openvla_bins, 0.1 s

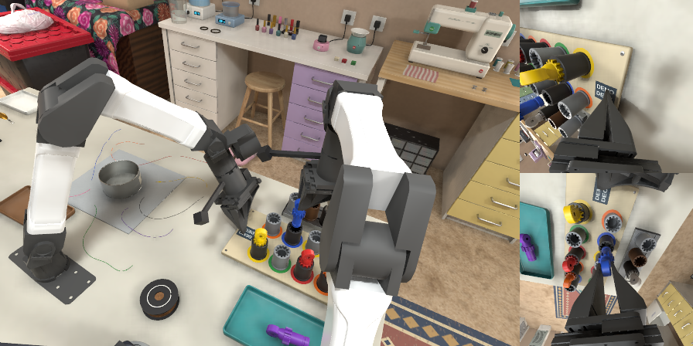R 87 63 660, -7 75 66, 0 -66 75, 17. L -41 133 739, 41 81 42, -76 4 65, 0. Camera 620, 8 -74 -66

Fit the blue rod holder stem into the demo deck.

128 129 130 128 127 128 23 128 128 128 128 128 128 0
